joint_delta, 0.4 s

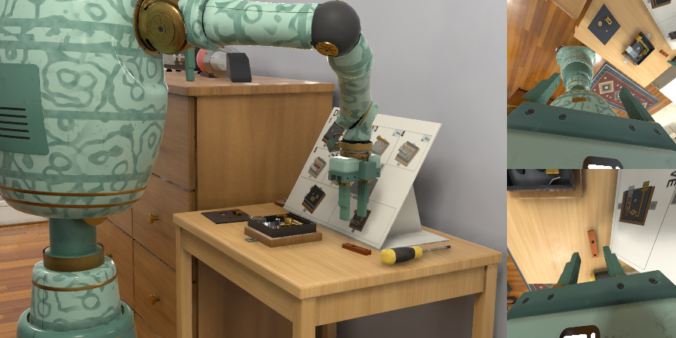R joints 18 91 -49 106 98 -64 -34, 303 -507 882, 0 0 -100, 94 -34 0, 42. L joints 81 10 -61 111 146 -140 144, 330 -19 1143, -12 -16 -98, -16 -97 18, 110. Torso joints 389. Base. Camera -1076 -1072 1237, 85 50 -18, 51 -86 1

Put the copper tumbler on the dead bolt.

R489469490460474523510500 B500500500
